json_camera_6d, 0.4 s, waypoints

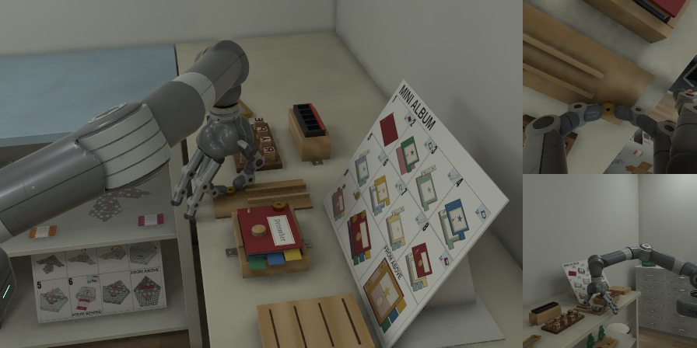R -68 35 1362, 3 86 52, -84 30 -46, 16, tips 0 -23 158, 30 109 168, 0 16 160, -30 108 169. Base. Camera 746, -3 -86 -52
{"arm": {"position": [-0.068, 0.035, 1.362], "rotation": [0.549, 0.419, -0.723, -0.835, 0.302, -0.459], "gripper": 0.016, "thumb": [0.000, -0.023, 0.158], "index": [0.030, 0.109, 0.168], "middle": [0.000, 0.016, 0.160], "ring": [-0.030, 0.108, 0.169]}, "base": [0.000, 0.000, 0.000]}

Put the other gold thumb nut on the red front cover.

{"arm": {"position": [-0.062, 0.015, 1.330], "rotation": [0.502, 0.434, -0.748, -0.864, 0.279, -0.419], "gripper": 0.000, "thumb": [0.000, -0.020, 0.157], "index": [0.030, 0.101, 0.173], "middle": [0.000, 0.011, 0.158], "ring": [-0.030, 0.102, 0.173]}, "base": [0.000, 0.000, 0.000]}
